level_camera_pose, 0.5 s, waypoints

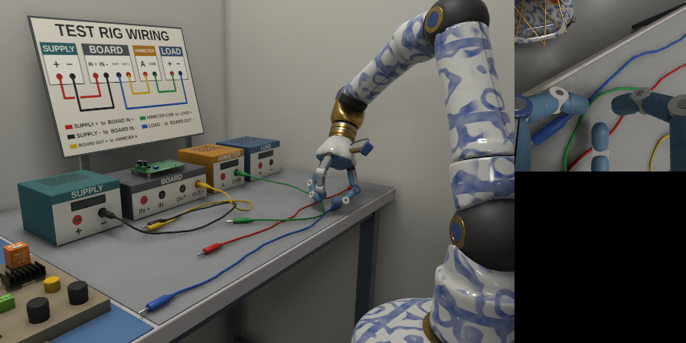R 146 293 889, -30 82 -48, -95 -28 10, 26, tips 0 -21 133, 18 10 132, -18 10 133. Base. Camera 323, 0 25 97, 100 0 0
R536573472470582452405472510026t500500500i500500500m500500500 B500500500

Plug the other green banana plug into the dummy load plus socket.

R515566468459582461410472534026t500500499
